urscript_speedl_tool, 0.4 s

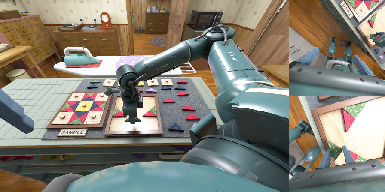R -50 390 282, 1 100 0, -1 0 100, 36. L -224 136 52, 0 100 0, 82 0 58, 110. Base. Head -35 43. Camera 468, 0 68 73, 100 0 0

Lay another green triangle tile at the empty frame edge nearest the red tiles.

speedl(in_tool([-0.002, 0.002, 0.015, 0.00, 0.00, 0.00]), a=5) # right
rq_move(178) # right
speedl(in_tool([0.000, 0.000, 0.000, 0.00, 0.00, 0.00]), a=5) # left
rq_move(0) # left
set_base([0.000, 0.000, 0.000])
set_head([0.00, 0.00])
